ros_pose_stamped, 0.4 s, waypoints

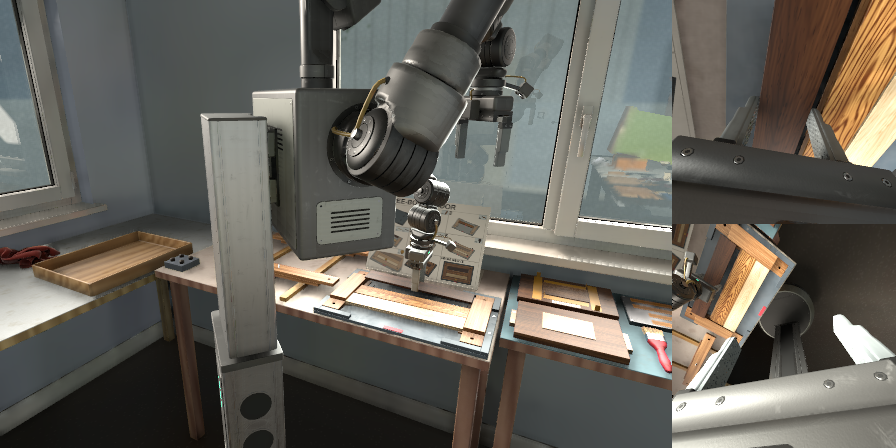R 379 -80 477, 0 0 -100, 0 -100 0, 110. L 441 199 48, -1 2 -100, -75 -66 0, 57. Base. Camera -207 -756 593, 35 89 -30, 93 -36 0
right_pose: {position: {x: 0.3791, y: -0.0795, z: 0.4767}, orientation: {x: -1.000, y: 0.000, z: 0.000, w: 0.000}}
right_gripper: {position: 0.1100}
left_pose: {position: {x: 0.4412, y: 0.1992, z: 0.0479}, orientation: {x: -0.912, y: 0.410, z: 0.009, w: 0.005}}
left_gripper: {position: 0.0568}
base: {forward: 0.0000, left: 0.0000, turn_left: 0.000}

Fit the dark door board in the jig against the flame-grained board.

left_pose: {position: {x: 0.4412, y: 0.1979, z: 0.0354}, orientation: {x: -0.912, y: 0.409, z: 0.000, w: 0.005}}
left_gripper: {position: 0.0474}
